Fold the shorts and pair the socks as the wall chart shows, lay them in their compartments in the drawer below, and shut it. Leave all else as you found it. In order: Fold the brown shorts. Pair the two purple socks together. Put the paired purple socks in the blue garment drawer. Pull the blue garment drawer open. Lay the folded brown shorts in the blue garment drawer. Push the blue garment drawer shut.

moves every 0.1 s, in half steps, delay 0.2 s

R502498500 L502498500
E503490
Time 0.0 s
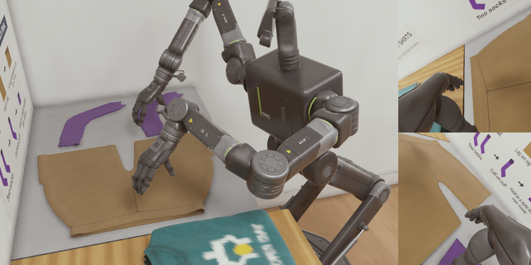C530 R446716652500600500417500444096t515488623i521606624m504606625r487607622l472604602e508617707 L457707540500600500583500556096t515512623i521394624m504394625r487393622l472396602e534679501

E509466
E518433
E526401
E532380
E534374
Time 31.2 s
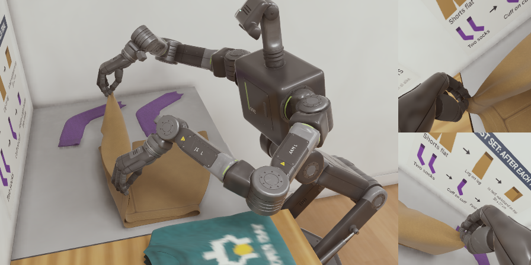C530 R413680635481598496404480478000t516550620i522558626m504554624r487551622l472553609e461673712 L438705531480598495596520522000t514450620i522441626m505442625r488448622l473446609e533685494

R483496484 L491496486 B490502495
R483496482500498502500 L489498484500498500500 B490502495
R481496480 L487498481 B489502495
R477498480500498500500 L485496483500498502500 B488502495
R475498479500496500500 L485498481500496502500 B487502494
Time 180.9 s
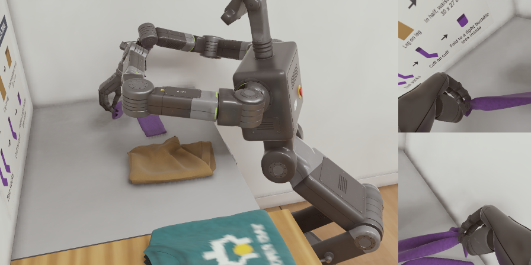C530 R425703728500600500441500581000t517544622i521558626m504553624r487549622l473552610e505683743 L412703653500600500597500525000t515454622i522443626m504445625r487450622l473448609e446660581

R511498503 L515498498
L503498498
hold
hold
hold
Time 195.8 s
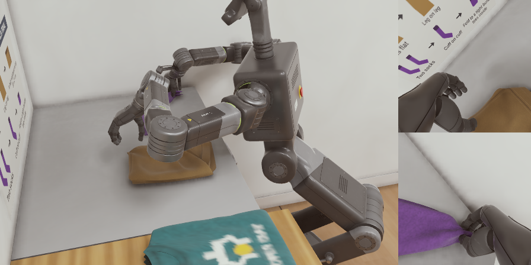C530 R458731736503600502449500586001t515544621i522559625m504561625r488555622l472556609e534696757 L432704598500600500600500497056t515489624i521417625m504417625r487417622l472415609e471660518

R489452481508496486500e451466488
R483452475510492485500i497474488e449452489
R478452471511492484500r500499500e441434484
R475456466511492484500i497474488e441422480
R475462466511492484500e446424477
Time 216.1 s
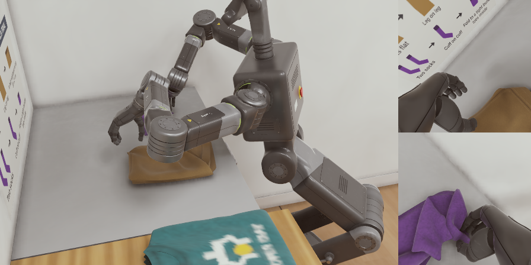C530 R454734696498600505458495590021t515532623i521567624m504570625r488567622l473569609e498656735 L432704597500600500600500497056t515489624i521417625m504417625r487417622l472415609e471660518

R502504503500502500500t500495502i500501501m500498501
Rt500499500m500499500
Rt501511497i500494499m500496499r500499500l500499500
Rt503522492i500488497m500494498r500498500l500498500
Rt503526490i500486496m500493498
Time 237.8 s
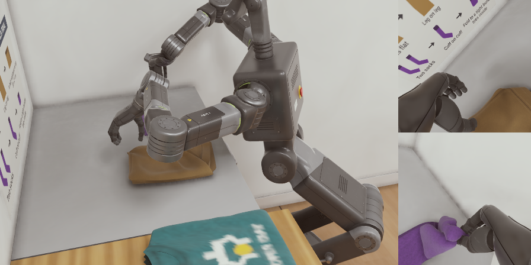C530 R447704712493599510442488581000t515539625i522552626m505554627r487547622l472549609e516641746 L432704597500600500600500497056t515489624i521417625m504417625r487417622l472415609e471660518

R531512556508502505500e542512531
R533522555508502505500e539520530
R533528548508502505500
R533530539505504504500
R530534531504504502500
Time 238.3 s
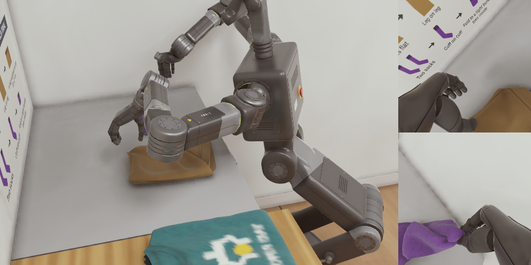C530 R454708727488598516444480580000t515539625i522552626m505554627r487547622l472549609e527645754 L432704597500600500600500497056t515489624i521417625m504417625r487417622l472415609e471660518

R525536527504504502500
R520534518504504502500
R517532513504504502500
R511518507
hold
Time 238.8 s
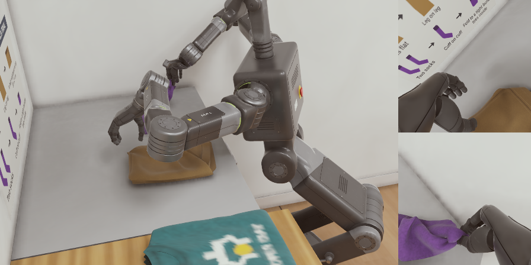C530 R460718733487597520447476582000t515539625i522552626m505554627r487547622l472549609e531651757 L432704597500600500600500497056t515489624i521417625m504417625r487417622l472415609e471660518

hold
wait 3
R500498500
Re499492498
hold
hold
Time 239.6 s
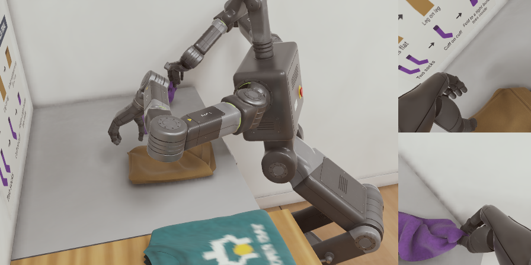C530 R460719734487597520448476582000t515539625i522552626m505554627r487547622l472549609e531651757 L432704597500600500600500497056t515489624i521417625m504417625r487417622l472415609e471660518

R502498499
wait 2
R493500488500496496500
R482500478498494492500
R476498472498492489500
R473498472498490489500
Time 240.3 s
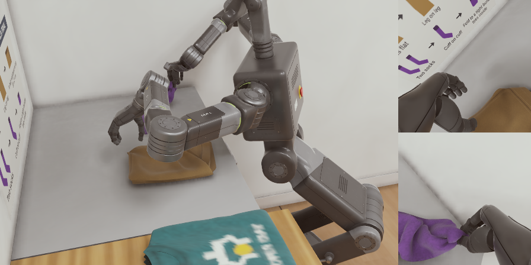C530 R459719732489597520446477581000t515539625i522552626m505554627r487547622l472549609e528650756 L432704598500600500600500497056t515489624i521417625m504417625r487417622l472415609e471660518

R472496470500488488500
R473494472500488488500
R475488471502486487500e467482473
R474484469502484487500
R472480470503484486500
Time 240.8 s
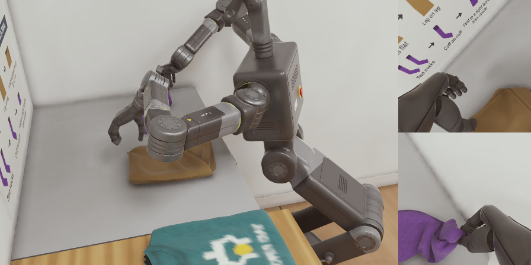C530 R452719724498598518436484575000t515539625i522552626m505554627r487547622l472549609e520647750 L432704597500600500600500497056t515489624i521417625m504417625r487417622l472415609e471660518

R473482472503482486500
R472488470502482487500
R474494469500482488500
R473500467499480491500
R473504467498478492500
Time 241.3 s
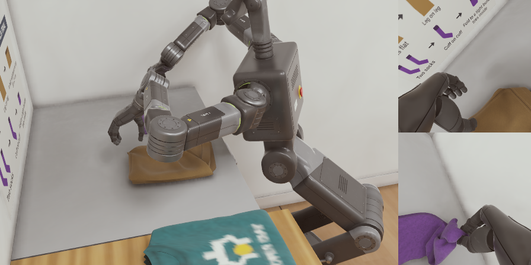C530 R445715716507598521424492564000t515539625i522552626m505554627r487547622l472549609e512644744 L432704597500600500600500497056t515489624i521417625m504417625r487417622l472415609e471660518

R474508469498478492500e479498480
R478510471499480494500e479500480
R484512477495482496500
R488516484493484500500
R491520489490488503500
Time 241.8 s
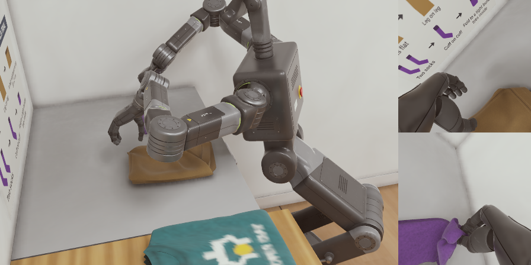C530 R438717708510597521412499548000t515539625i522552626m505554627r487547622l472549609e507645740 L432704597500600500600500497056t515489624i521417625m504417625r487417622l472415609e471660518

R494524490489490504500
R498526492489490504500
R500522496491492505500
R501514497
hold
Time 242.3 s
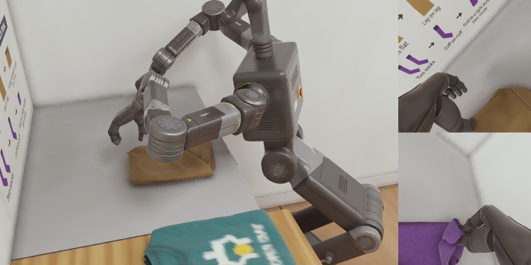C530 R435724705506599514408501539000t515539625i522552626m505554627r487547622l472549609e508650743 L432704597500600500600500497056t515489624i521417625m504417625r487417622l472415609e471660518

R503498501
hold
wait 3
R501500502
hold
hold
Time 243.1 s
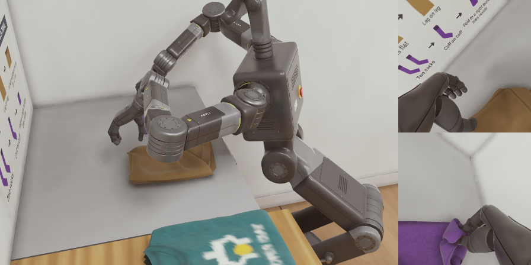C530 R435725704505599513407500538000t515539625i522552626m505554627r487547622l472549609e508651743 L432704597500600500600500497056t515489624i521417625m504417625r487417622l472415609e471660518

R503498501
hold
R502502499497496499500
R501510497494488501500
R501516495490482503500
R501516495490480503500
R501510497492482502500t506545473i496473486m500484491r500501500l500501500
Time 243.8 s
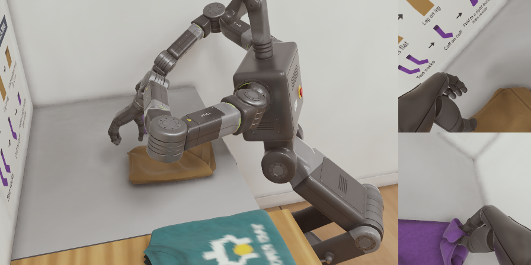C530 R435728704504599509405501531000t515539625i522552626m505554627r487547622l472549609e510653745 L432704597500600500600500497056t515489624i521417625m504417625r487417622l472415609e471660518

R502504499494486501500t503529486i498485493m500491494r500504500l500504500
R503500501497492502500t500508497i499498498m498499497r500507500l500506500
Rt499496499i498506499m497504498r500511501l501508500
Rt499495499i498507499m499504499r500509500l501506500
Rt500495499i498505499m499504499l500506500
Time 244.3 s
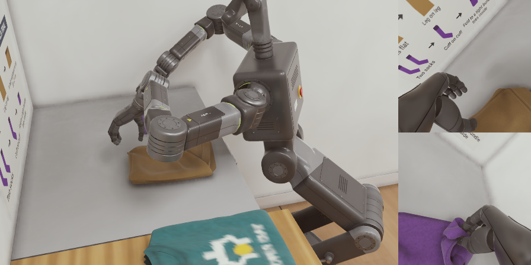C530 R435729703501600505402500521002t515539625i522555626m504556626r487554622l472555609e512655748 L432704597500600500600500497056t515489624i521417625m504417625r487417622l472415609e471660518

Rt500496499
Rt500499500i499500500m500501500
Rt500497500i501501500m501502500r500503500l500504500
Rt500497501
Rt500495500i501504500m500504500r500505500l500505500
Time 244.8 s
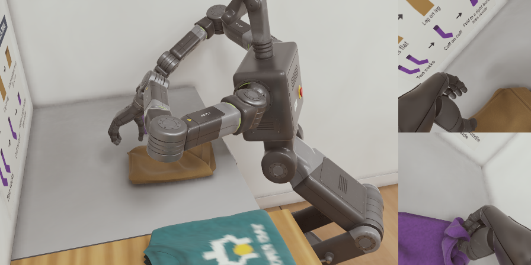C530 R434729703501600505402500521011t515534624i520560625m504560625r487560621l472561609e512655748 L432704597500600500600500497056t515489624i521417625m504417625r487417622l472415609e471660518

Rt501496501r500503500
Rt501496500
hold
Rt500495500i500503500m500503500r500503500l500503500
hold
R502494499498502501500t500495500i500503500m500503500r500503500l500503500e498494497
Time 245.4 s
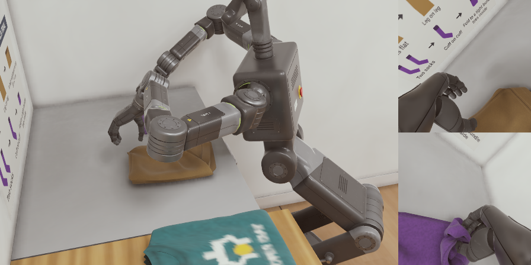C530 R434729703501600505402500521020t515529624i521564625m504564625r487564621l472566609e512655748 L432704597500600500600500497056t515489624i521417625m504417625r487417622l472415609e471660518

R502486499498506501500e501486497
R503474498498508501500i500501500m500502500r500501500
R502462496500510500500t500501500l500501500
R504454495499510498500i500501500r500501500l500501500
R503452493497510499500
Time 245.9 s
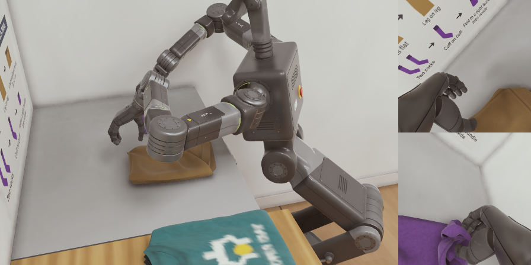C530 R435726703501600504403500525029t515523624i521567625m504568625r487568621l472570609e513652747 L432704597500600500600500497056t515489624i521417625m504417625r487417622l472415609e471660518

R504460491498512501500i500502500m500501500r500501500l500501500
R504470491498516501500i500501500r500501500
R506478487498520501500t500499500i500501500m500501500r500501500l500502500
R506480482498524501500r500501500
R508484474498526501500i500501500m500501500r500501500e475482471
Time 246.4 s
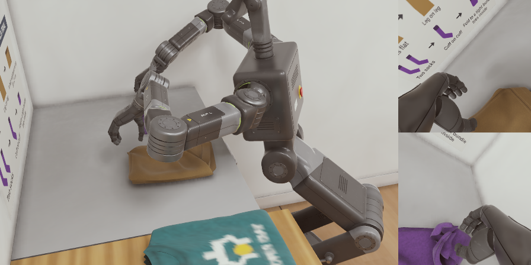C530 R435717701501600503406500535029t515525624i521569625m504569625r487569621l472571609e512648746 L432704597500600500600500497056t515489624i521417625m504417625r487417622l472415609e471660518

R507486470498526501500t500499500r500501500e473480467
R510488466500526500500t500498500i500502500m500502500r500502500l500501500
R510488466498526501500
R512490465498526501500l500502500
R512492465498526501500
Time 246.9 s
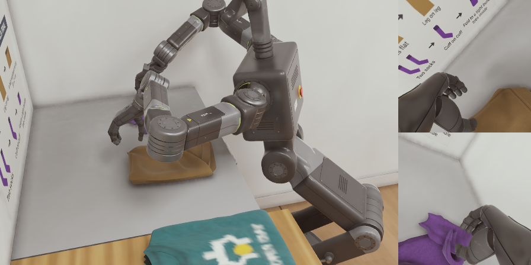C530 R437712693501600501419500558033t515523624i521570625m504571625r487571622l472573609e505643737 L432704597500600500600500497056t515489624i521417625m504417625r487417622l472415609e471659518

R510496466500526500500t500499500i500501500m500501500r500501500
R509500469500526500500
R509500469500526500500
R511502468500526500500e474494457
R511504468500526500500t500499500i500501500m500501500r500501500l500501500
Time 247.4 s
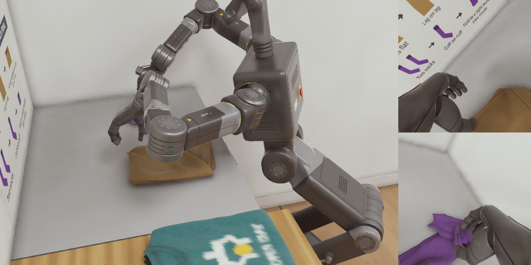C530 R439712684500600500435500576035t515522624i521572625m504572625r487573622l472574609e497643727 L432704597500600500600500497056t515489624i521417625m504417625r487417622l472415609e471659518

R511506468500526500500
R511506468500526500500t500499500
R511510468500526500500
R510512466500526500500t500499500i500501500m500501500r500501500l500501500
R510514466500526500500
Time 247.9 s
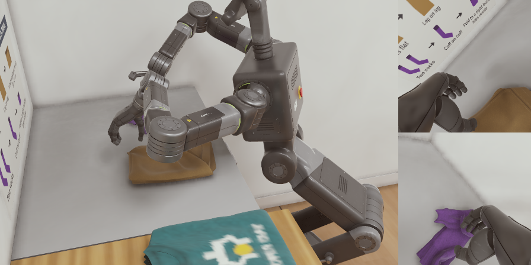C530 R441713675500600500455500589037t515521624i521573625m504573625r487574622l472575609e490643716 L432704597500600500600500497056t515489624i521417625m504417625r487417622l472415609e471660518

R510512473500520500500
R506506487
hold
hold
hold
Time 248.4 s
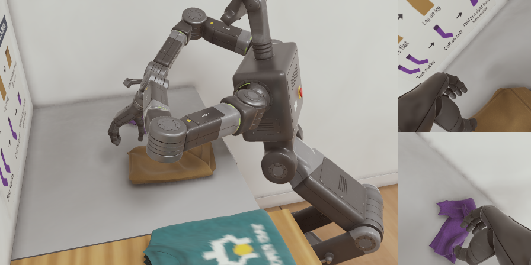C530 R443717668500600500471500596039t515520624i521574625m504574625r487574622l472576609e487646709 L432704597500600500600500497056t515489624i521417625m504417625r487417622l472415609e471660518

R494498506500494500500t500498500i500501500m500501500r500501500l501502500
R486498511500488500500t500497500i500503500m500503500r500503500l501503500
R482498516498482501500
R478498518498480501500t500497500i500503500m500503500r500503500l500503500
R476498519500478500500t500497500
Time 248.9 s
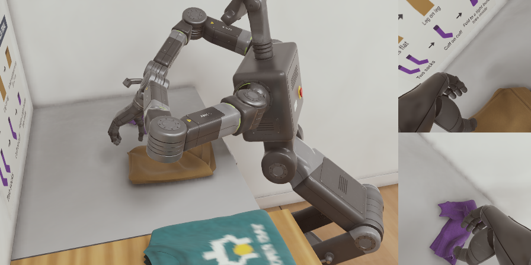C530 R440717669500600500465500594042t515519624i521576625m504576625r487576622l473578609e488646711 L432704597500600500600500497056t515489624i521417625m504417625r487417622l472415609e471660518

R474498518500476500500t500497500i500502500m500502500r500502500l500503500e509492515
R473496521498474501500t500497500i500503500m500503500r500503500l500503500e511496522
R473496521498474501500e511502526
R473500521500472500500t501497500i500503500m500503500r500503500l500503500e510504524
R470500520501472502500
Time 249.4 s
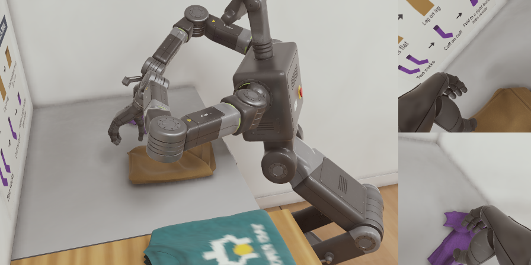C530 R433716674500600499445501584050t514515624i521579625m504580625r487580622l473582609e490646717 L432704597500600500600500497056t515489624i521417625m504417625r487417622l472415609e471660518

R470506520499472503500t500496500i499503500m500503500r500503500l500503500
R471514522499472503500t500498500
R475524520502474503500t500497500i500503500m500503500r500503500l500502500
R480530517502476503500
R488536512501480502500
